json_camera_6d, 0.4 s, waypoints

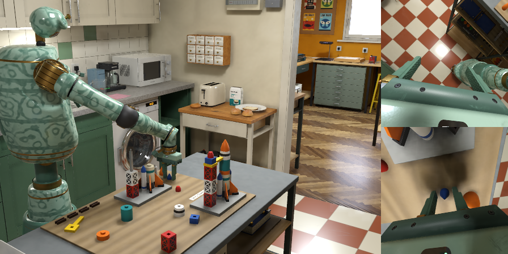R -99 232 1892, -1 96 27, -85 -15 51, 38. L -609 -136 2278, 50 84 20, -8 27 -96, 110. Base. Camera 759, 0 -96 -27
{"right": {"position": [-0.099, 0.232, 1.892], "rotation": [-0.533, 0.223, -0.816, -0.846, -0.147, 0.512], "gripper": 0.038}, "left": {"position": [-0.609, -0.136, 2.278], "rotation": [0.864, -0.460, -0.205, -0.081, 0.274, -0.958], "gripper": 0.110}, "base": [0.000, 0.000, 0.000]}

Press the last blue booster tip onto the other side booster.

{"right": {"position": [-0.098, 0.232, 1.892], "rotation": [-0.533, 0.223, -0.816, -0.846, -0.147, 0.512], "gripper": 0.000}, "left": {"position": [-0.609, -0.136, 2.278], "rotation": [0.864, -0.460, -0.205, -0.081, 0.274, -0.958], "gripper": 0.110}, "base": [0.000, 0.000, 0.000]}
